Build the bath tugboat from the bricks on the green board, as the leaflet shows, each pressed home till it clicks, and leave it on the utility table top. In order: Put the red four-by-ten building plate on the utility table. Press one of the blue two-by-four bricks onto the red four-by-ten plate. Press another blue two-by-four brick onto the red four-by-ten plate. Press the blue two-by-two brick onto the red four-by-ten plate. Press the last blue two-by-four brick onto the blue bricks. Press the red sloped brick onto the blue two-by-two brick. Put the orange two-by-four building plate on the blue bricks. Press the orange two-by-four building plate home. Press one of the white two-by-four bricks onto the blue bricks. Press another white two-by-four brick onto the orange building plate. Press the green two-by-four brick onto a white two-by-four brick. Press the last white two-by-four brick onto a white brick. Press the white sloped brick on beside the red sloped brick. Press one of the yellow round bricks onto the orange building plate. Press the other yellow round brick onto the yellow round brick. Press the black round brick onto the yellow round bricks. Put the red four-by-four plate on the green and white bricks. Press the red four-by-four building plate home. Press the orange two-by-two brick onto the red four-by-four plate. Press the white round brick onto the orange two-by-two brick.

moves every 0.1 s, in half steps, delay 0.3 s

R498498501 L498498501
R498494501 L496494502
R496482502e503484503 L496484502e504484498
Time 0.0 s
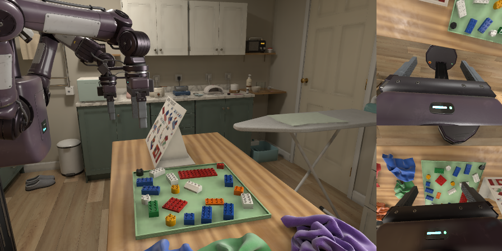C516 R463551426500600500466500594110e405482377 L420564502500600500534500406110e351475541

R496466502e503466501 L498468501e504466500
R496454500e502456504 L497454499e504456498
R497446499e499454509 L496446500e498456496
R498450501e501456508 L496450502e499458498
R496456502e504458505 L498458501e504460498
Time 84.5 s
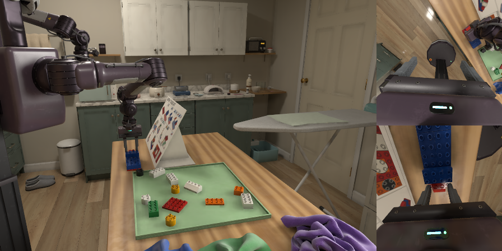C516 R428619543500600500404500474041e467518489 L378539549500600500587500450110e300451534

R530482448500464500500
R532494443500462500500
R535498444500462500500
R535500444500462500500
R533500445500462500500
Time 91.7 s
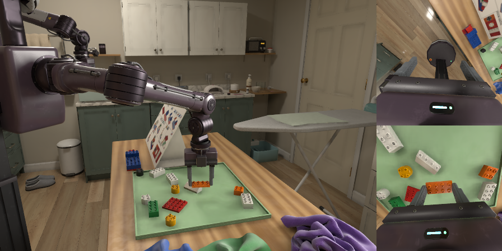C516 R505615453501600499600499504063e462520399 L378539549500600500587500450110e300451535

R420492567500494500500
R420492567501492502500
R421492566501492502500
R421492564500492500500
R421494564500494500500
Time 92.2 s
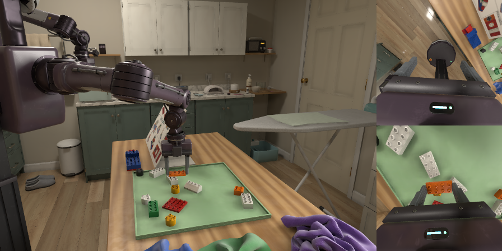C516 R484613471501600500599499511063e466520406 L378539549500600500587500450110e300451535

R420494567500494500500
R420492567500492500500e533496584 Le504500498
R421492566500492500500e529494594
R421492566502494499500e522496599
R419496565501494502500e517496606
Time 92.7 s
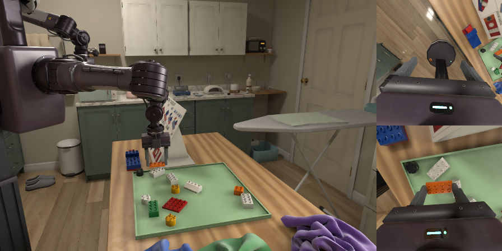C516 R462612490500600500598500517063e475520424 L378539549500600500587500450110e300451534

R425500560501492502500
R434502554500494500500e502498597
R449510539500496500500e496490578 Le503500501
R467518525500496500500e495496554
R485526511e497506529
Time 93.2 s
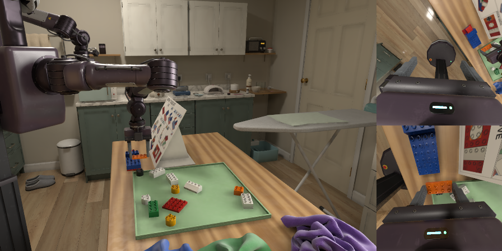C516 R442611507500600500597500524063e479519452 L378539549500600500587500450110e300450534

R494532502
R499528498
R499518498
R499508498
hold
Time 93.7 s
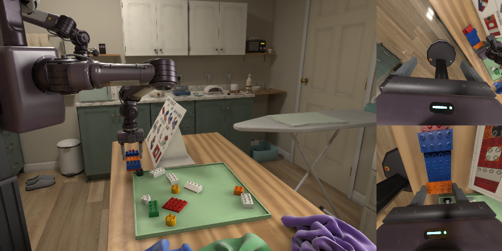C516 R436618512500600499597500526063e478520460 L378539549500600500587500450110e300450534

R497498499
hold
hold
R500500500
hold
R498504501
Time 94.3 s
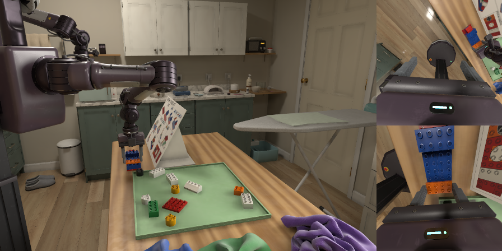C516 R436620512500600500597500526063e478521460 L378539549500600500587500450110e300450534

R497506499
R497510499
R499514498
R499520498
R499526498
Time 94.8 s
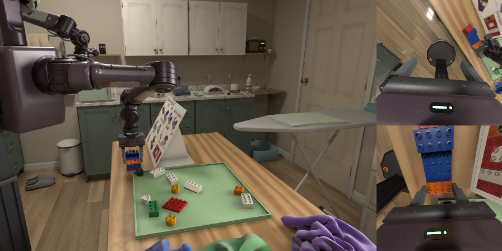C516 R437621512500600500597500526063e478521461 L378539549500600500587500450110e300450534

hold
hold
R498520496
hold
R498518496501500502510
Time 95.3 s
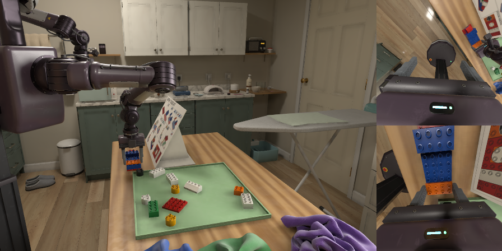C516 R436622513501600500597499526063e478522461 L378539548500600500587500450110e301450534

R498510496501500502506
R498500496500500500510
hold
hold
R497496497
hold
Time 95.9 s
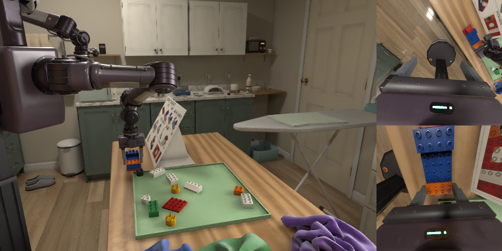C516 R437622513500600500596500526069e478522460 L378539549500600500587500450110e300451534

hold
R498496501
R498486501
R497474499
R497480499
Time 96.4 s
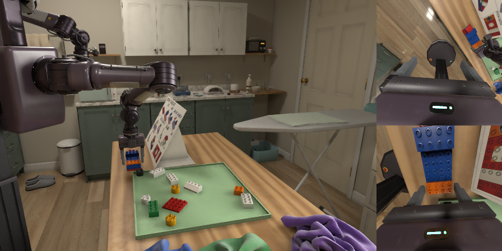C516 R437621512500600500597500526073e478522460 L378539549500600500587500450110e300450534

hold
hold
R499498498500500500465
hold
hold
hold
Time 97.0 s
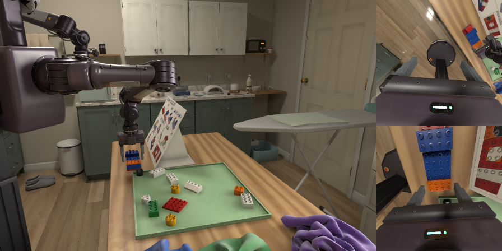C516 R436618512500600500596500526073e478520459 L378539549500600500587500450110e300450534

hold
hold
hold
hold
R498500501
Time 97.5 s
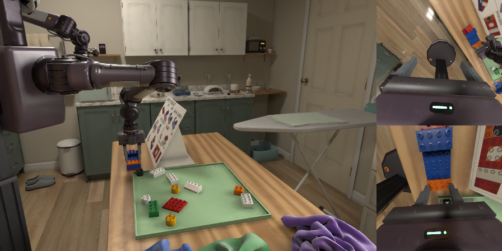C516 R437618512500600500596500526038e478520459 L378539549500600500587500450110e300450534

R498506501
R497512499
R497514499
R497518499
R497524499
R497526499
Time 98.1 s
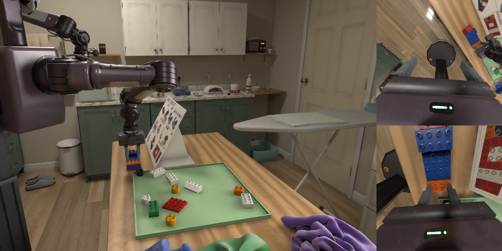C516 R437619512500600500596500526038e478521459 L378539549500600500587500450110e300450534

R497526499
R497528499
hold
hold
R497496499
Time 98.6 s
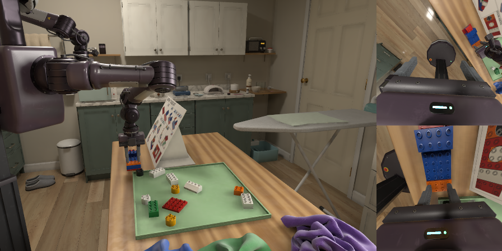C516 R437620512500600500596500526038e478521460 L378539548500600500587500450110e301450534

R502466495500504500536
R525452483502516499500
R549460462502528499500e505480430
R565478449500534500500e502486417
R573492447500536500500
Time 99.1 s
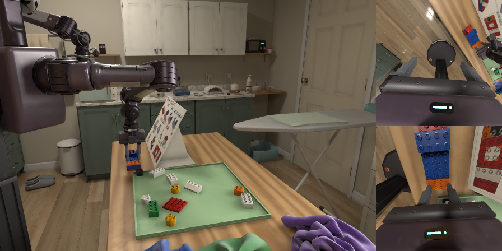C516 R439615511500600500598500521038e479519455 L378539550500600500587500450110e300451534

R578500448500536500500
R578502449500536500500
R577502450499536498500
R576502448499538498500
R575502447499538498500
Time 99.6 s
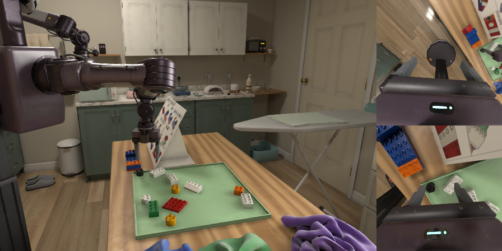C516 R460612497499600500599501487074e477519430 L378539549500600500587500450110e300450534

R575502447500536500500
R576502448500536500500
R576502448499536498500
R573502447499536498500
R574502449500536500500
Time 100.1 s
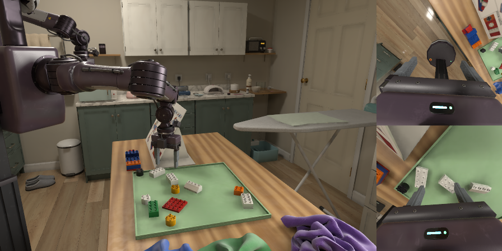C516 R481613483500600500589501453074e471520414 L378539548500600500587500450110e300450534

R576502448500538500500
R576502448499538498500
R576502448499536498500
R576502448500536500500
R576502448499536498500
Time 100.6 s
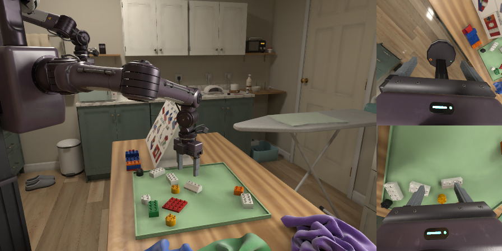C516 R503614469500600500567500425074e468520409 L378539549500600500587500450110e300450534

R574502449499536498500
R574500449499536498500
R576500448499536498500
R575502447500536500500
R576502448500536500500
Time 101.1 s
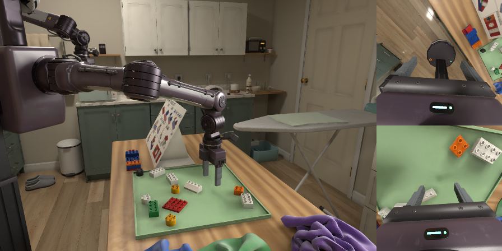C516 R524615455500600500537500407074e470520412 L378539549500600500587500450110e300450534

R574504449499536498500e526502567
R567506454499534498500
R554506464499528498500
R531516476499520498500
R514512487
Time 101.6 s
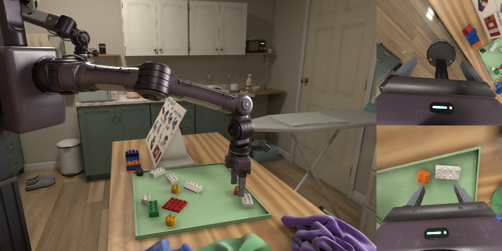C516 R545617441499600500504501400074e476521428 L378539549500600500587500450110e300451534

hold
R495496498499500498500
hold
hold
hold
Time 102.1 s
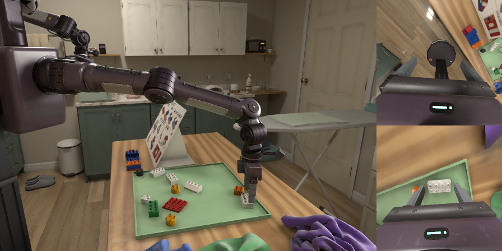C516 R550619438500600500495500400074e478525436 L378539549500600500587500450110e300451534

hold
hold
R494496500
hold
hold
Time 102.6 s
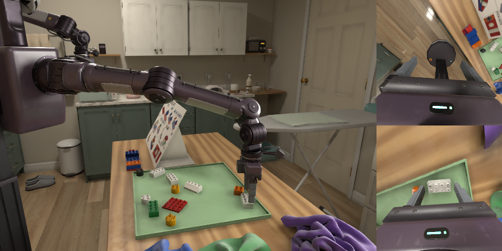C516 R550619438500600500495500400074e478525436 L378539549500600500587500450110e300451534

hold
R495514498
R495528498
R496526500
R496516500
R496508500
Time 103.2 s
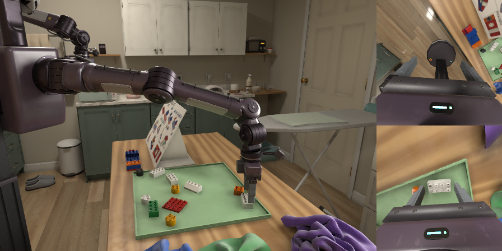C516 R550622438500600500495500400074e478527437 L378539549500600500587500450110e300451534

R496500500
hold
R496496500500502500480
hold
hold
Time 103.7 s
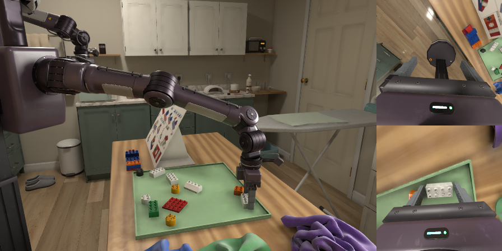C516 R550625438500600500495500400074e478529438 L378539549500600500587500450110e300451534

hold
hold
hold
R495492498
R495468498
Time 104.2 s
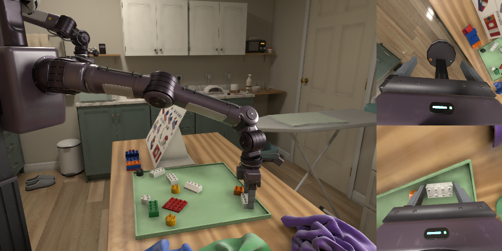C516 R550625438500600500494500400063e478529438 L378539549500600500587500450110e300451534

R489444500
R464446513500508500500
R439462526500518500500
R421476538500522500500
R409486547501524502500
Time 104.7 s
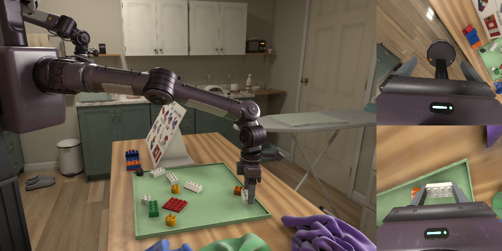C516 R549618438500600500493500400063e477522429 L378539549500600500587500450110e300451534

R406492551501524502500
R407494552501524502500
R408494554503524501500
R405494553501524502500
R407494552501524502500
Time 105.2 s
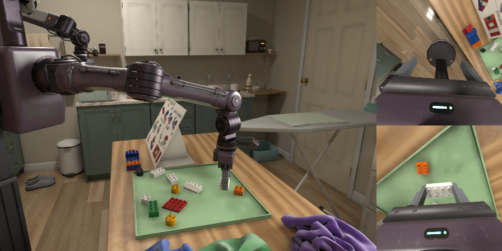C516 R527613450500600499472500404063e469521409 L378539549500600500587500450110e300451534

R410494555500524500500
R411494557500526500500
R412494559501526502500
R413494561501524502500
R413494561501524502500
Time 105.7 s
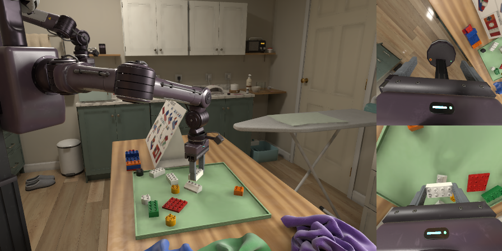C516 R503612465501600500450500413063e466520405 L378539549500600500587500450110e300451534

R415494560500526500500
R415494562500526500500
R419494565501524502500
R420494567501524502500e532494571
R420494567500524500500e531492583
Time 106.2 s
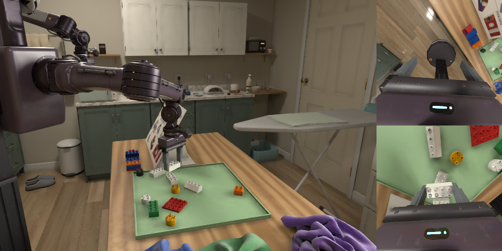C516 R479611482501600500431500428063e471520414 L378539549500600500587500450110e300451534

R420494568500526500500e526492591 Le505500502
R420496568500526500500e522498597
R423494569500524500500e515498602
R424496571501524502500e505490609 Le503502501
R425498573503526501500e494474615
